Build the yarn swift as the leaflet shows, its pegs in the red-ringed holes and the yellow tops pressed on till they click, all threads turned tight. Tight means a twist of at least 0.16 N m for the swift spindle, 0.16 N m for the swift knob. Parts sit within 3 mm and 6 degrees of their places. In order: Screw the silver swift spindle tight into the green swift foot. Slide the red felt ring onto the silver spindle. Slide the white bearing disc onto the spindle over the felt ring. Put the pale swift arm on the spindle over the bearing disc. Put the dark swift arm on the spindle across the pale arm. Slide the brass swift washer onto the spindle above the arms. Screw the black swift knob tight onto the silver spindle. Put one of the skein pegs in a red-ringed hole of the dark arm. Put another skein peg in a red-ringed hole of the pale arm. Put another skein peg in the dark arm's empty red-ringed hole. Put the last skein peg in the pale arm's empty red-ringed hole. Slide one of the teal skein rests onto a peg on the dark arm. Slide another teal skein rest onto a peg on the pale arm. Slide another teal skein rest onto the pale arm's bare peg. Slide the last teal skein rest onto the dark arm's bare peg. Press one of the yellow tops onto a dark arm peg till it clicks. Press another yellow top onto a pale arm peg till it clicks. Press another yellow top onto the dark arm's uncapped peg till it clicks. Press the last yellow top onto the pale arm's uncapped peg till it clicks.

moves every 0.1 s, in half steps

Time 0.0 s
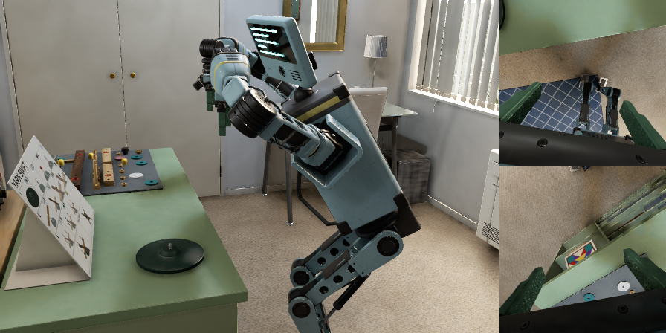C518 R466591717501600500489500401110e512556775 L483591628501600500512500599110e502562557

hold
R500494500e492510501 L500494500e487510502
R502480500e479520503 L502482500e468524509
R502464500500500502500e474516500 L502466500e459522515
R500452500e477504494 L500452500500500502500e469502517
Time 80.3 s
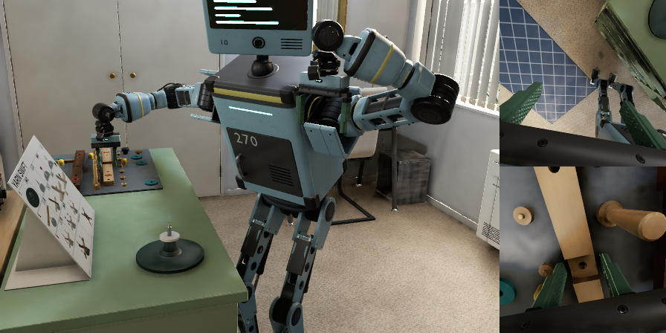C518 R360653722500600500404500473048e426588760 L544567543500600500423500563110e612549545

R500510498
R500504500
hold
hold
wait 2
R500486500
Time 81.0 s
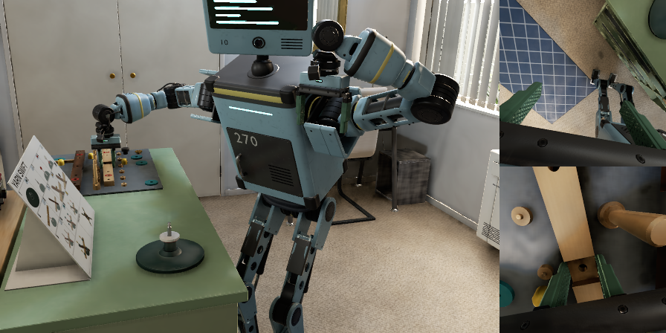C518 R360654722500600500404500472036e426587760 L544567543500600500423500563110e612549545

R500468500
R500442500e504498503
R500420498e504498503
R500408498e502494502
R503410496e496492499
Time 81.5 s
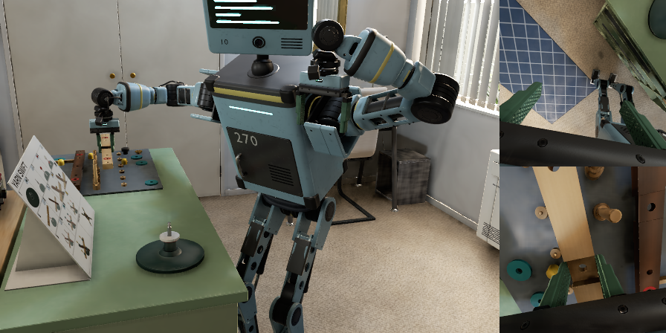C518 R360635722500600500404500472036e427586760 L544567543500600500423500563110e612548545

R506426489
R512444476500498500500e492482499 Le498500500
R524470455500494500500e494476499
R534488435500490500500e490484496
R541498418500488500500e482494489
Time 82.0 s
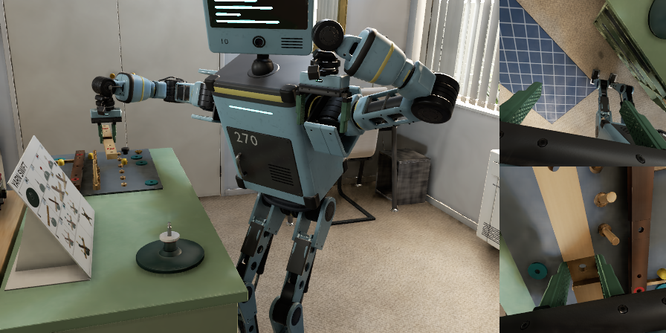C518 R366626711499600501406500467036e425582760 L544567543500600500423500563110e612548545

R547498407498488500500e478496486
R549498401498488500500e469494480
R549498403498486500500e462490473
R549498403500486498500e455488466
R551498403500486498500e450486459
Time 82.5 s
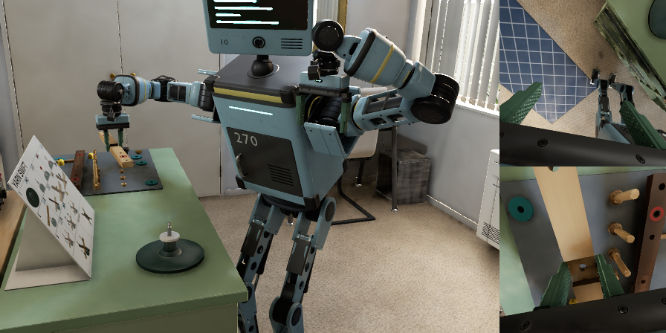C518 R378625688500600500410500457036e416580753 L544567543500600500423500563110e612549545

R549498403500488500500e447484452
R549498403498488500500
R549498403498486500500
R549498403498486500500
R549498403500486500500
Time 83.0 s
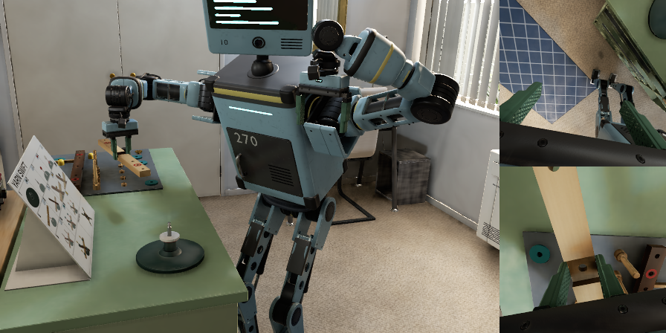C518 R392625659500600500416500446036e401575738 L544567543500600500423500563110e612549545

R551498403500486500500
R551496403498486500500e451476404
R549496401498488500500e457474397
R547496403500488500500e464472392
R549498405500486498500
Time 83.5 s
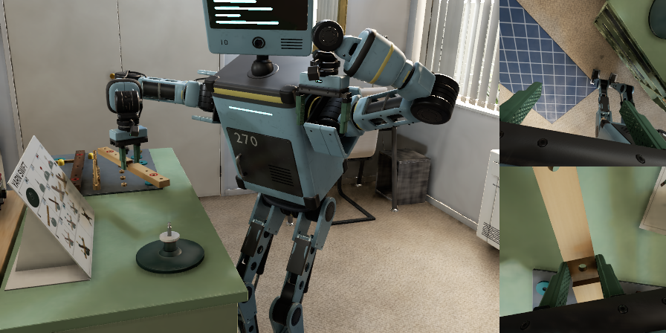C518 R405625633500600501423500436036e388569710 L544567543500600500423500563110e612549544

R549496403498486500500
R551498403498488500500
R551498403500488500500
R549498403500486500500e507486386
R549498403498486500500e515490391
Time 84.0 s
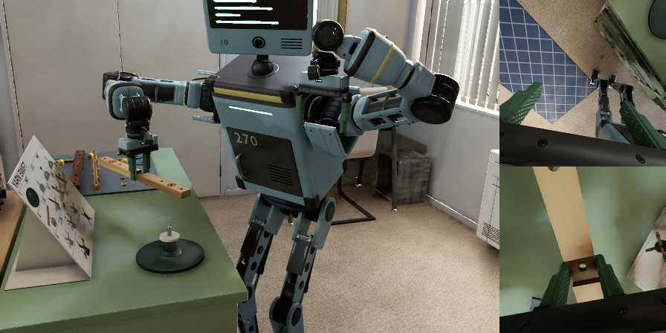C518 R417625609500600501431500428036e386565679 L544567543500600500423500563110e612549545

R549498405498486500500e522492396
R551498405500488500500e530496394
R549496403500488500500e535496401
R549498405498486500500e543500402
R549498403498486500500e548500407
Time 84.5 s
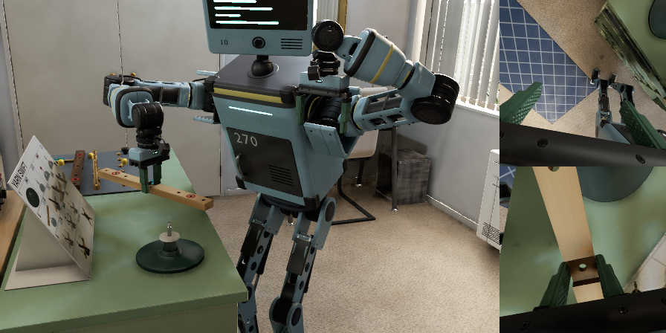C518 R430624583500600501440501420036e395564651 L544567543500600500423500563110e612549545

R549496403498488500500
R549496405498488500500
R545496412498488502500
R540500422500488502500
R529504438500492500500
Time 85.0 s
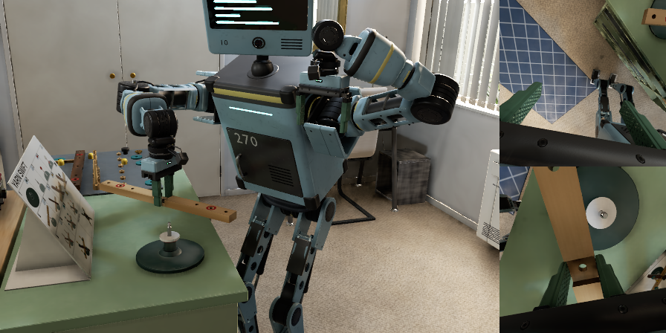C518 R444624557500600501450501413036e411566629 L544567543500600500423500563110e612549545

R520508457498494500500
R508514477
R501518492
R500512500
R500504500
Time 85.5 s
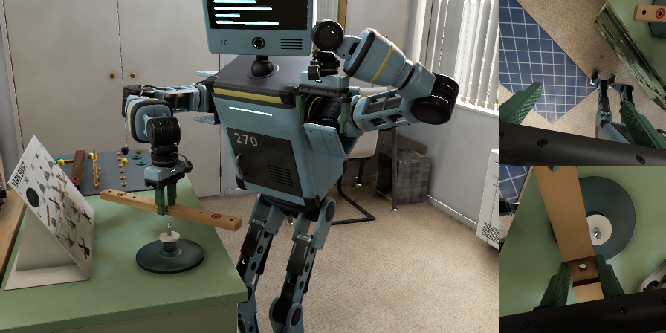C518 R446628553500600500452500412036e416568624 L544567543500600500423500563110e612549545

hold
hold
R502498486
R507498473
R513498462
R513502458
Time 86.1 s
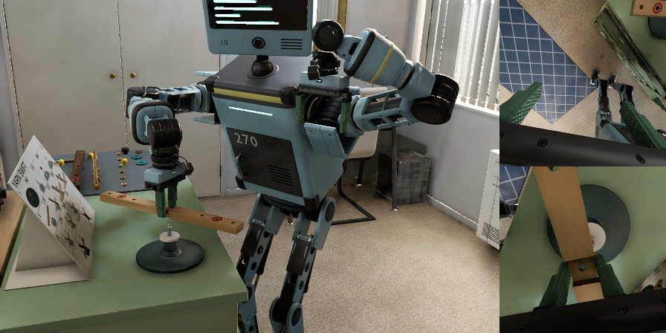C518 R447628549500600500452500412036e421569620 L544567543500600500423500563110e612549545

R510508467
R505514481
R501518492
R500518498
R500516500
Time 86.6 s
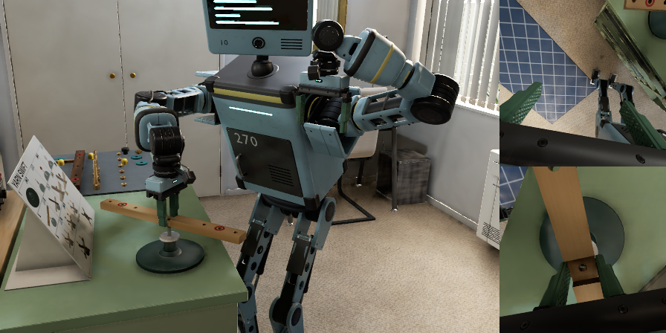C518 R448632543500600500452500412036e426572616 L544567543500600500423500563110e612549545

R502514498
R500510500
R500506502
R500506502
R500506500
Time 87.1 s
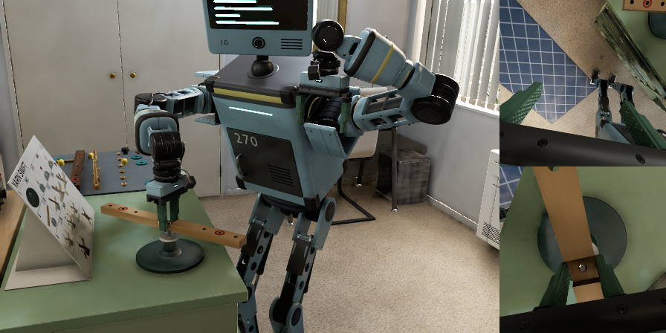C518 R448634543500600500452500412036e426573616 L544567543500600500423500563110e612549545

R500504500
hold
hold
hold
R500506500
R500512500
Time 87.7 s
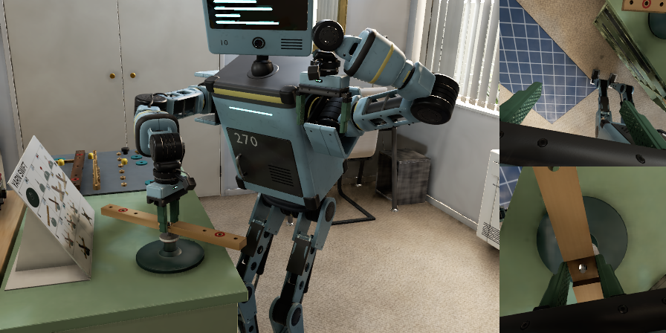C518 R448636543500600500452500412036e426574616 L544567543500600500423500563110e612549545

R500518500
R500518500
R500516500
R500510500500500500512
R500506500
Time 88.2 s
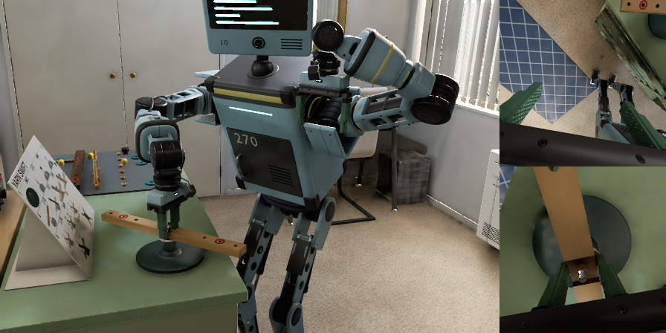C518 R448640543500600500452500412046e426576616 L544567543500600500423500563110e612549545

hold
hold
hold
R500488500
R500470500
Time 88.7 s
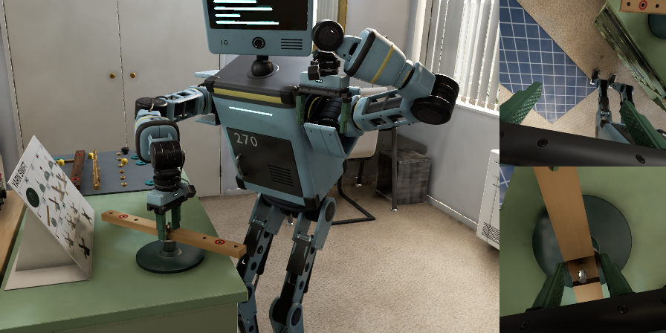C518 R448640543500600500452500412048e426576616 L544567543500600500423500563110e612549544

R500444502
R497432506
R487442514500502500500
R477466528502504500500
R459486548500508500500
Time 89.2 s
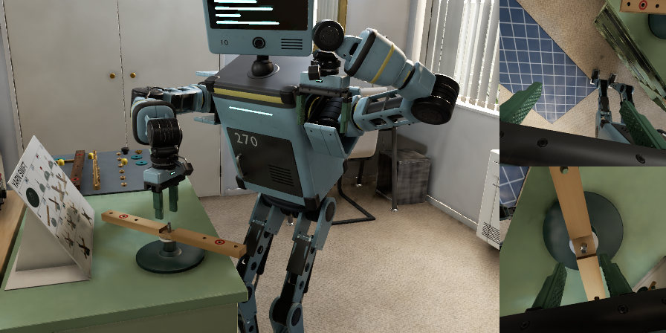C518 R447627545500600500451500413048e422568619 L544567543500600500423500563110e612549545

R444494565500510500500
R434500578500512500500e421488572
R433502582500512500500e426488577
R433502584502512498500
R432502586502512498500
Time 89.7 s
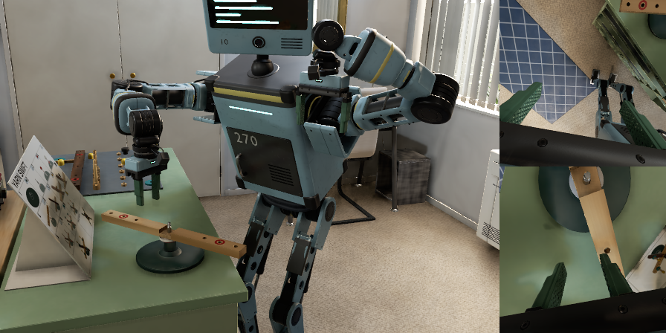C518 R431626564499600499443499418048e402566638 L544567543500600500423500563110e612549545

R432500586500512500500
R432500586500512500500
R434502586502514500500
R434502586502514500500
R434502586502512500500e469498596
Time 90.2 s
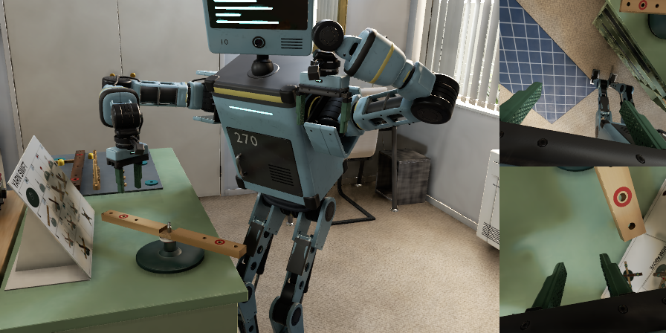C518 R412626589500600499432499426048e389567663 L544567543500600500423499563110e612549545

R434500586500512500500e478494594
R436502586500512498500
R436500586500512500500
R438504589502512500500
R438500587502512500500
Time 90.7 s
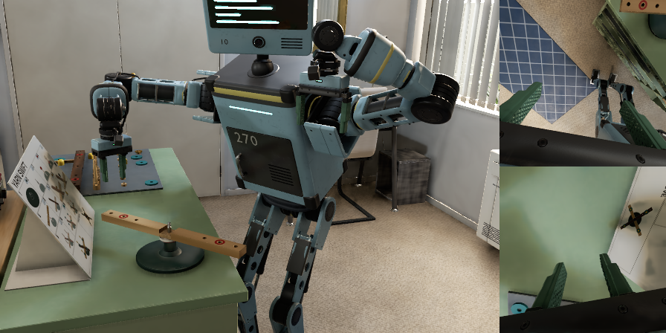C518 R397626611500600499425499433048e385568690 L544567543500600500423500563110e612549545

R438500589502512500500
R438500589500514500500
R440502591500514500500
R440502589502512500500
R440502589502512500500
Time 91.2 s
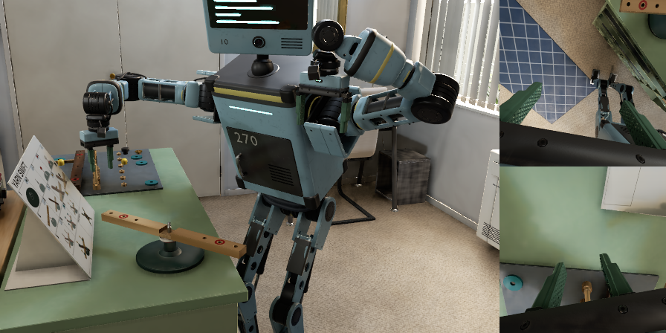C518 R379627637500600500417500444048e389571714 L544567543500600500423500563110e612549545

R440500589500512500500
R442502591500512500500
R442502591502512500500
R442502591502512500500
R442500591500514500500
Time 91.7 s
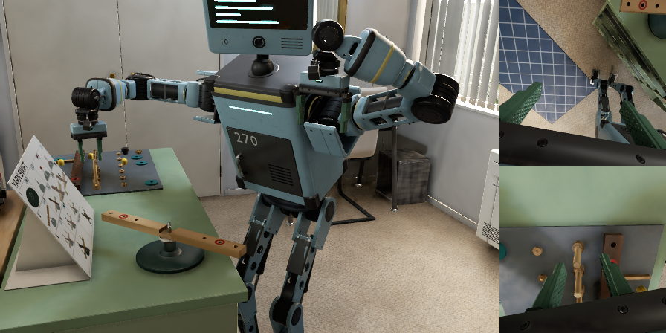C518 R363627662500600500412500453048e396574731 L544567543500600500423500563110e612549545

R444500592500514500500
R446502592500512500500
R446502592502512500500
R446502592502512502500e520510526
R446504592500512502500e517512521
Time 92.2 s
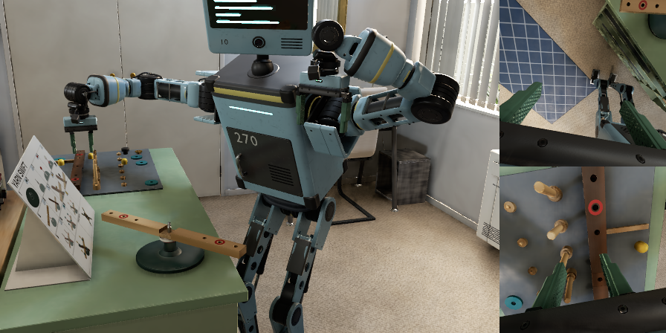C518 R350627684500600500407500463048e403575740 L544567543500600500423500563110e612549545

R448512592500512500500e512510514 Le498504498
R451528583500512500500
R457550574502510500500
R467558559502508500500
R477550541
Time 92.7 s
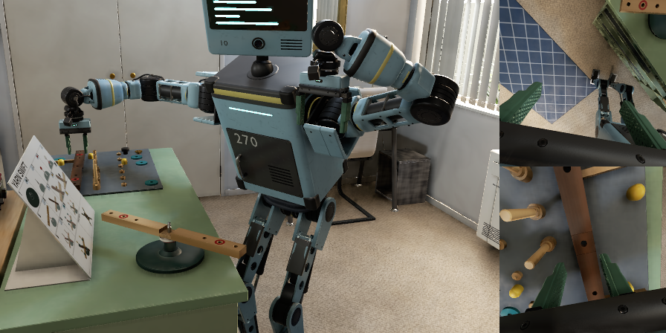C518 R337635707501600500404501473048e405577743 L544567543500600500423500563110e612549544

R486538522500502502500
R495528507
R500514502
R500504500
hold
hold
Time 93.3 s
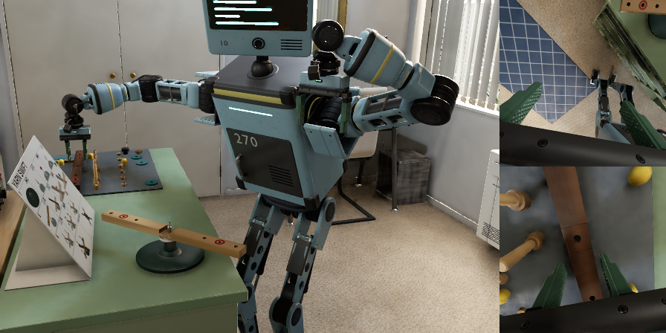C518 R335642711500600500403500474048e404577742 L544567543500600500423500563110e612549544

R500512500
R500524498
R502532498
R500534500
R500528502
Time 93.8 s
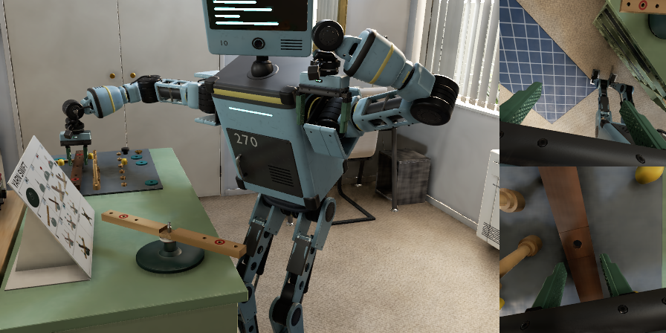C518 R335648711500600500403500474048e404577741 L544567543500600500423500563110e612549544

R500518500500500500476
R500508498
R500504498
R500502500
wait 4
R500486500
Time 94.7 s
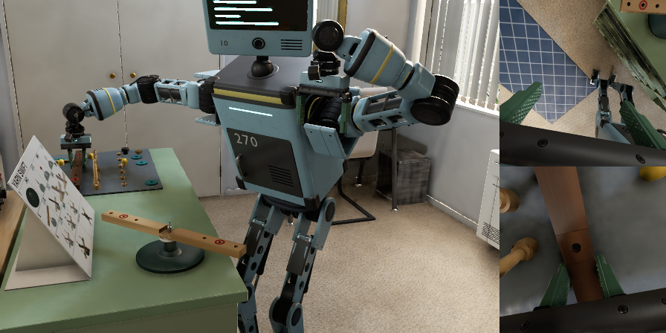C518 R335651711500600500403500475035e403577741 L544567543500600500423500563110e612549544

R500468500
R500440500
R502418500
R504410499500502500500
R507414493
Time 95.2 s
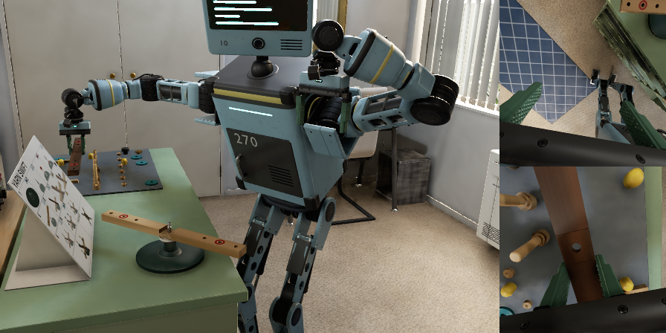C518 R335635711499600500403499475035e405576743 L544567543500600500423500563110e612549544

R515436482500502498500
R528458468500504498500
R545474449500508500500
R560480433498510500500
R570484425498510500500e503504507
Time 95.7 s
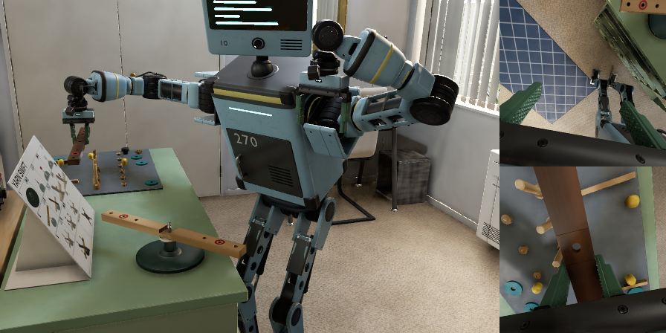C518 R344624700499600500402499480035e407575745 L544567543500600500423500563110e612549544

R573484419498510498500e498506500
R571486417498510498500
R571488417500512498500
R571492417500512500500
R571496415498510500500
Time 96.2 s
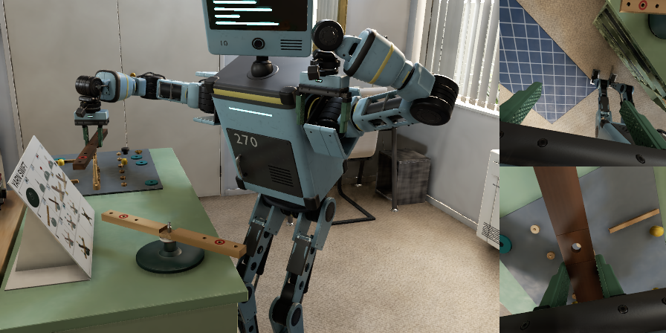C518 R363620678499600501400499491035e404575742 L544567543500600500423500563110e612549544

R571500415498510498500
R571500415498510498500
R569500415498510500500
R569502415498510500500
R569502417498512498500e462490437
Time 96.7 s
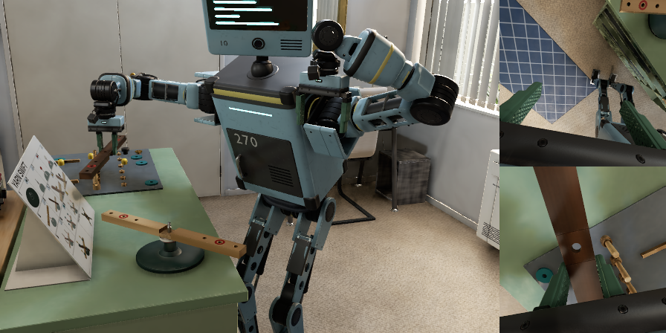C518 R380620658499600500400499500035e396574730 L544567543500600500423500563110e612549544

R567502416498512498500e465486431
R566500414498510500500
R568502414500510500500
R568502412500512500500
R566502412498512500500
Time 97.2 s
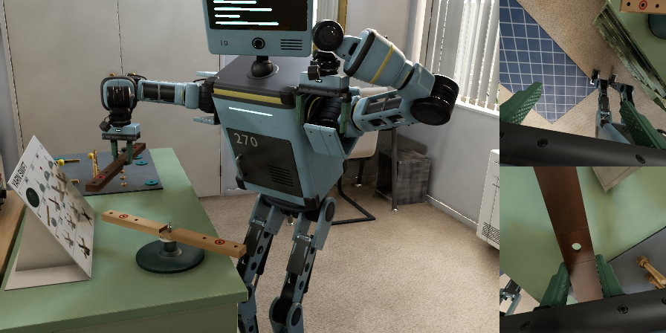C518 R400621633500600501401500513035e387572708 L544567543500600500423500563110e612549544

R566500414498510500500e485488398
R566500414498510500500e491488397
R564500412498510500500e501488391
R564502412498510500500
R564502414498510500500
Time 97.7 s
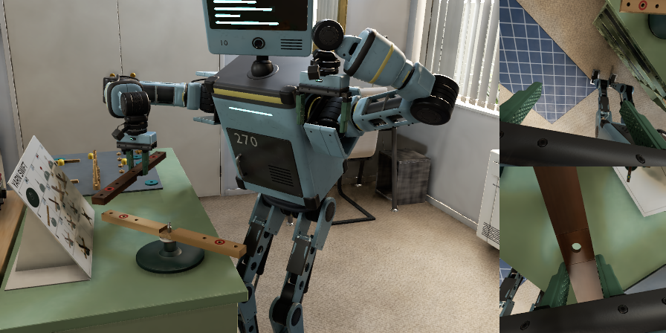C518 R417622609500600500403500523035e386569678 L544567543500600500423500563110e612549544

R564502414498512500500
R562500411498512500500
R562502411500510500500
R562502411500510500500e543490404
R562500409498510500500
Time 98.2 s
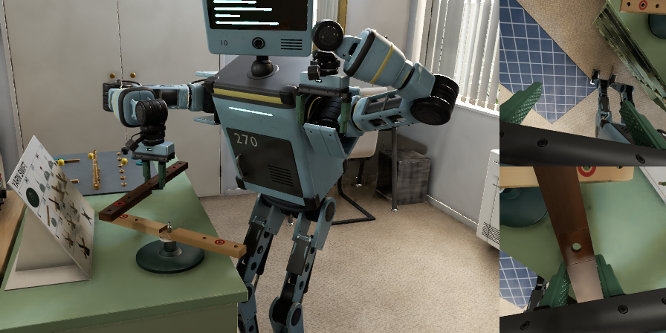C518 R432623587500600501405500532035e394569650 L544567543500600500423500563110e612549544

R560500409498512500500
R560500411498512500500
R558502411498510500500
R556500410498510500500
R553500414498510500500
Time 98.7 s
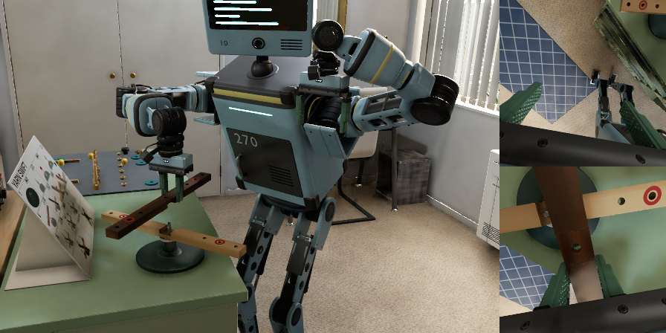C518 R448624563500600501409500542035e412569627 L544567543500600500423500563110e612549544

R548500423498510502500
R537506439498508502500
R526510458
R512516478498502500500
R503518492
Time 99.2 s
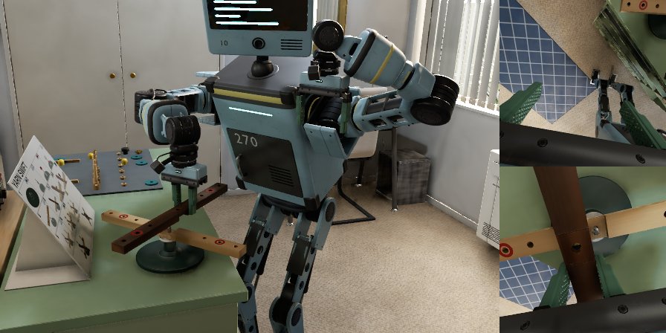C518 R459625547500600501412500548035e427571616 L544567542500600500423500563110e612549544

R498512500
hold
hold
hold
R489500506
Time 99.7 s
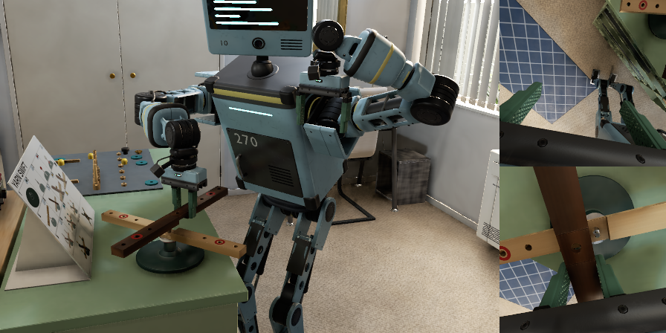C518 R459628546500600500413500548035e427571616 L544567543500600500423500563110e612549544

R476500512
R469508515
R473516514
R485522507
R495522503
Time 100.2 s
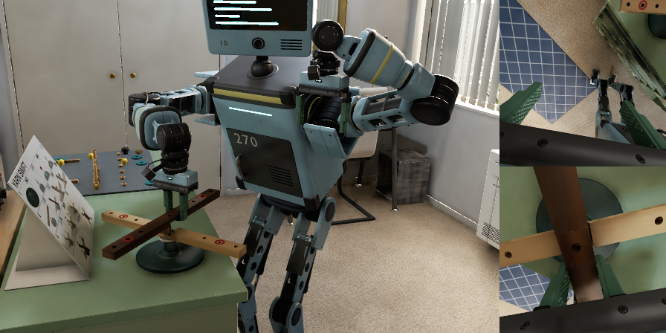C518 R453631549500600500413500548035e421573619 L543567543500600500423500563110e612549544

R500520500
R500518500
R500516500
R500514500
R500510500
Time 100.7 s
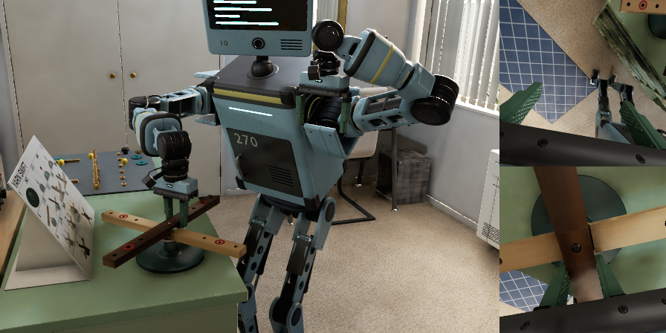C518 R453636549500600500413500549035e421576619 L544567543500600500423500563110e612549544

R500506500
R500504500
R500504500
R500504500500500500500
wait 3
R498502500
hold
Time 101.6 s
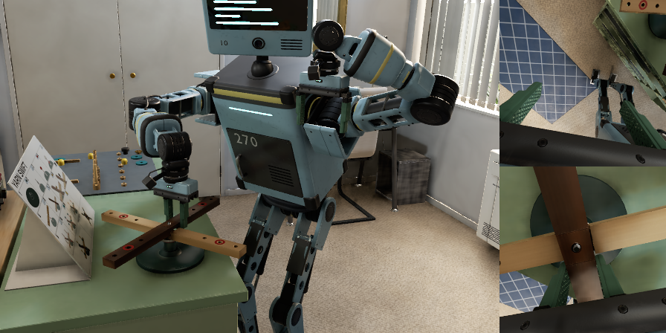C518 R452637550500600500413500549035e421576619 L544567543500600500423500563110e612549544

R500498498
hold
R502498498
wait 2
R502498500
hold
R500498502
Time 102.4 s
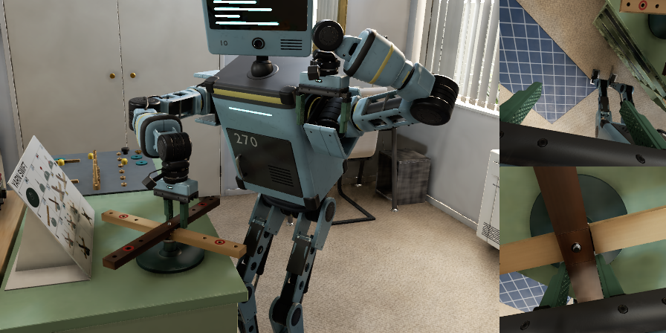C518 R453637550500600500413500549035e421576619 L544567543500600500423500563110e612549544

hold
R498498500
R498500498
hold
hold
R500500500
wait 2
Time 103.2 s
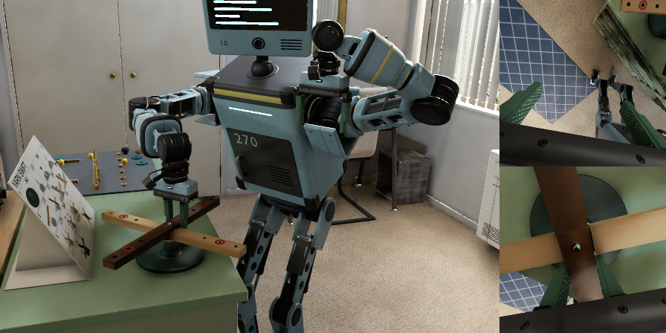C518 R453637549500600500413500549035e421576619 L544567543500600500423500563110e612549544

R500500500
R498502500
hold
R498502500
R500504500
R500506500
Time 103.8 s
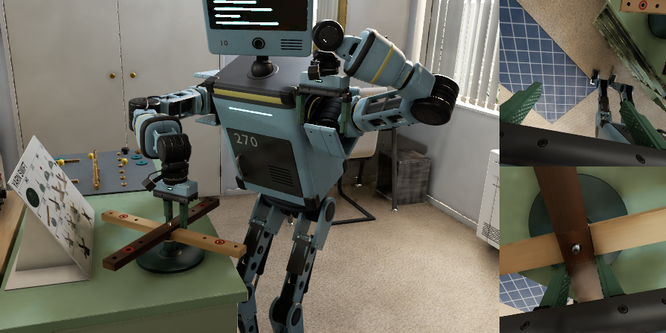C518 R452638550500600500413500549035e421577619 L544567543500600500423500563110e612549544

R500504500
hold
hold
R500504500
R500506500
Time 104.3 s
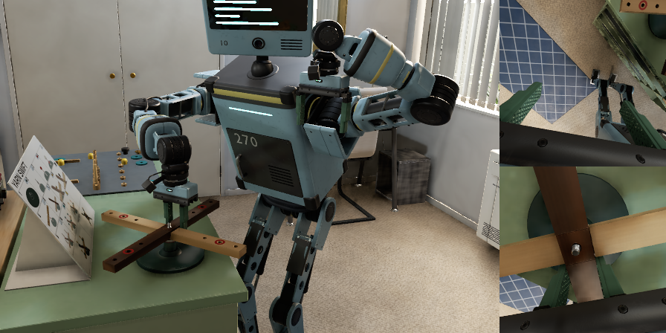C518 R452639550500600500413500549035e421577619 L544567543500600500423500563110e612549544

R500506500
R500506500500500500513
hold
R500502500
hold
hold
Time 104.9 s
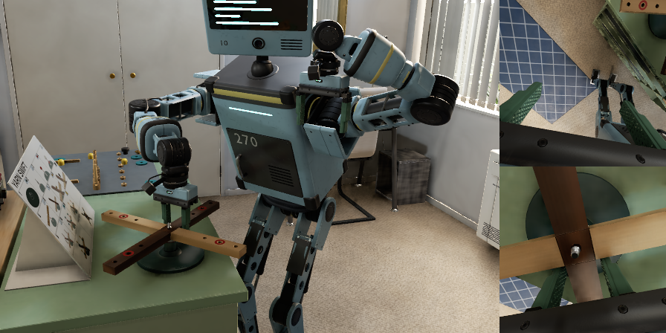C518 R452640550500600500413500549048e421578619 L544567543500600500423500563110e612549544

hold
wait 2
R500486500
R500468500
R500448502
R495438505
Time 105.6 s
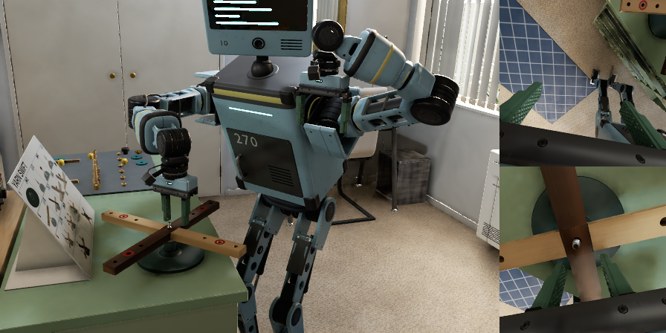C518 R452632550500600500413500549048e421575620 L544567543500600500423500563110e612549544

R487452518
R478474535500500500497
R464494559
R450502577
R444506588
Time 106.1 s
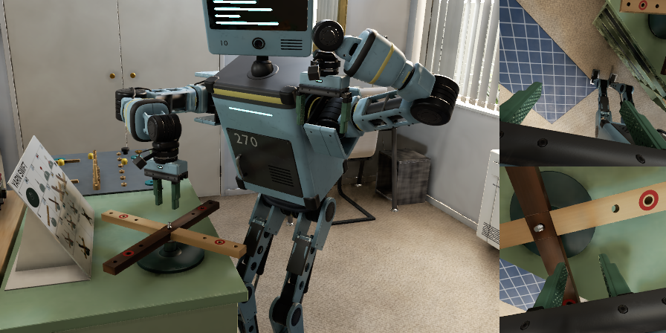C518 R443628564500600500413500549045e409571630 L544567543500600500423499563110e612549544

R444506592e431494582
R445506594
R447506596
R449508597
R449508597
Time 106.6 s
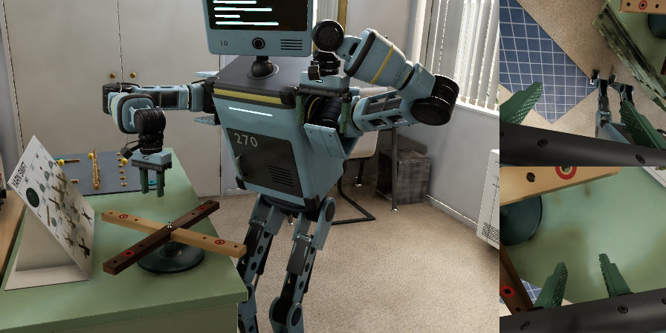C518 R429629589500600499413500549045e392571654 L544567543500600500423499563110e612549544

R449506597
R451506597
R453506597e477500608
R455506598e485498611
R457506598
